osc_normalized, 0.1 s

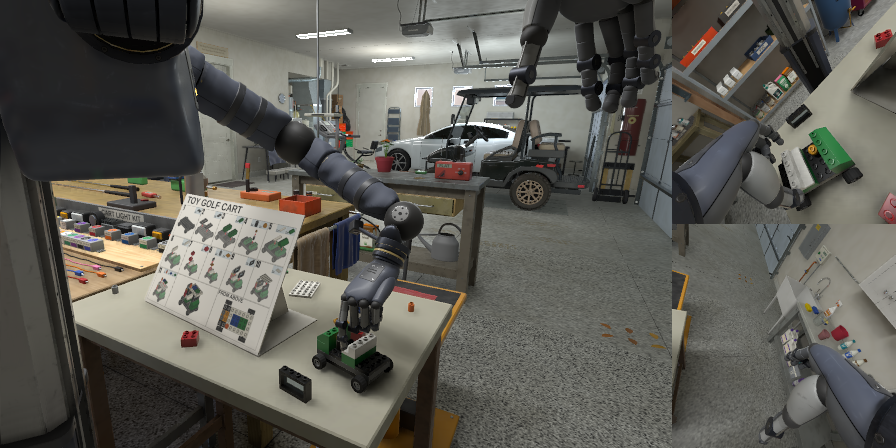R 442 -316 484, 0 0 -100, 100 0 0, 96, tips 15 -12 123, 21 106 124, 4 106 125, -13 107 122, -28 104 102. L 384 -25 86, 1 -1 -100, 92 40 0, 49, tips 15 -3 124, 15 -91 125, 7 -43 74, -10 -40 66, -22 -39 60. Base. Camera 83 -595 458, 39 89 -25, 92 -40 1

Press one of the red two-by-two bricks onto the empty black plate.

[0.000, 0.000, 0.000, 0.000, 0.000, 0.000, -1.00, 0.000, 0.000, 0.000, 0.000, 0.000, 0.000, 0.000, 0.000, 0.000, 0.000, 0.000, 0.000, 0.000, 0.000, 0.000, -0.098, 0.059, 0.101, -0.004, -0.017, 0.013, -0.01, 0.000, 0.000, 0.000, 0.000, 0.000, 0.000, 0.000, 0.000, 0.000, 0.000, 0.000, 0.000, 0.000, 0.000, 0.000, 0.000, 0.000, 0.000]
